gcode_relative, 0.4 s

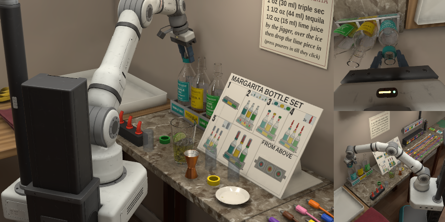R 780 -61 249, 24 -17 -96, 60 80 1, 40. Base. Camera -1195 -640 865, 88 30 -38, 32 -95 0

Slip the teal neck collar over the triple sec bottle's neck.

G91 G1 X0.0 Y0.0 Z0.0 A0.0 B0.0 C0.0 S52.0
